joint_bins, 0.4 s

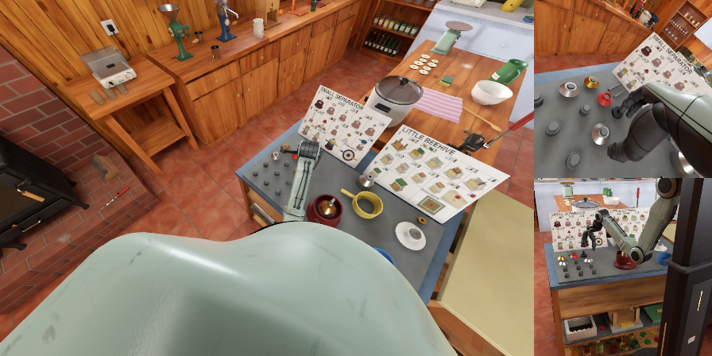R joints -14 15 106 -4 -85 6, 638 146 135, -1 0 -100, 99 12 -1, 69, tips 19 12 149, 31 100 150, 8 101 150, -13 48 79. Torso joints 697. Base. Camera 89 34 852, 45 26 -85, 50 -87 0

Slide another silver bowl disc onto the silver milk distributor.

125 124 101 127 158 131 154 128 128 128 128 128 128 128 128 128 128 128 128 128 128 128 128
